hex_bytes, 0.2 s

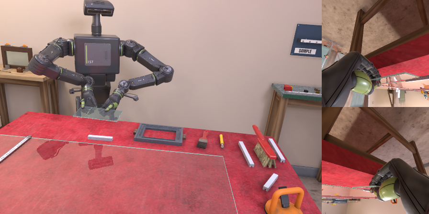R -386 559 1389, 1 -3 -100, 36 93 -3, 0, tips 11 36 124, 21 45 122, 3 53 125, -12 57 122, -26 60 111. L -258 562 1374, -23 -3 -97, 36 -93 -5, 0, tips 11 -35 124, 21 -44 122, 2 -52 124, -13 -55 122, -27 -58 111. Base. Camera 593, 2 35 94, 100 -7 0

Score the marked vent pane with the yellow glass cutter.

80080080080981588AFFF80080080080782282A8008008008008008007F37FE7FE8008008007F580376CFFF8008008008067F1809800800800800800800800800800800800800
